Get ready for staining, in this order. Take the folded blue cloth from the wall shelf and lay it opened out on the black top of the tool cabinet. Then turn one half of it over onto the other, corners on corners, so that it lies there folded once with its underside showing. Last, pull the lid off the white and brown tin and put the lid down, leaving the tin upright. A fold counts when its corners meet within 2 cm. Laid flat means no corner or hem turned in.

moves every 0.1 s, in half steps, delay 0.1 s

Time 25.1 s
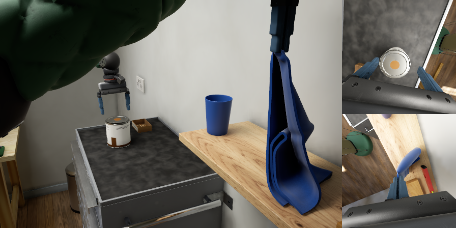C519 R545514379500600500599500514002e453509306 L441600554510598485410503456093e325531623

R434472519500532500500e486486496 L494470449469490480493
R425486519500536500500e486494488 L496474445467490481500
R418490520500540500500e484496482 L497474443466490480494
R417494518501540501500e484498482 L495484443466490480500
R415494520501540501500e482498483 L495494443467490478494
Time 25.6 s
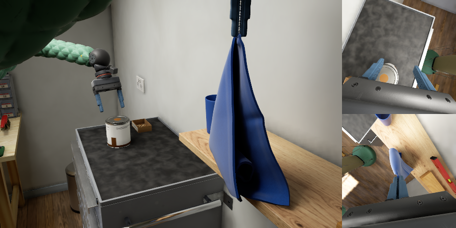C519 R526511384501600499598499482002e447507300 L440595540529587460415504448080e315538626

R415494520501540501500e482496486 L493506442467492478500
R415494520500540500500 L493518442467492478494
R418494520500538500500 L493530442466490480500
R417494521501540501500 L495538440466490480496
R421496520501540501500 L493540442469492480500
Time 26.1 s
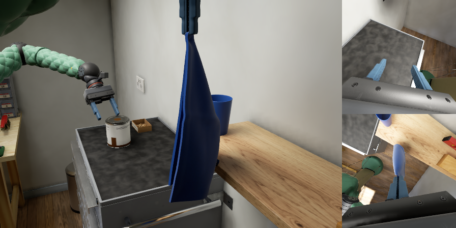C519 R505510390501600500586499450002e441507294 L440600525547566441420503440064e310549628

R427498523501540501500e485484498 L493538447473492482497e510532505
R436498528500538500500 L492532456478494485500e515522502
R443500535500540500500 L493524463481494488500
R455504543501540501500 L496516474486496491500
R465508551501540501500 L497512484490498495500
